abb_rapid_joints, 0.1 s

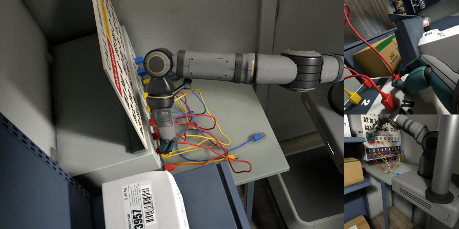R joints 163 -58 119 45 92 94 -115, 628 70 1103, 34 6 -94, -2 100 6, 2, tips 17 30 103, 14 51 105, 6 38 53. Torso joints 578. Base. Camera 566 490 1883, 2 -54 -84, -96 22 -17
MoveAbsJ [163.0,-57.6,119.2,44.9,92.3,93.6,-115.0], vmax, fine, tool0;
g_MoveTo 2.2;
Set_thumb [16.6,29.8,103.5];
Set_index [14.4,51.4,105.4];
Set_middle [5.7,37.7,53.1];
Set_torso [578.1];
Set_base [0.0,0.0,0.0];

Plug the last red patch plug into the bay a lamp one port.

MoveAbsJ [165.1,-61.6,115.0,39.1,98.2,94.0,-112.4], vmax, fine, tool0;
g_MoveTo 0.0;
Set_thumb [18.1,64.2,82.7];
Set_index [21.3,14.7,82.2];
Set_middle [5.7,37.7,52.3];
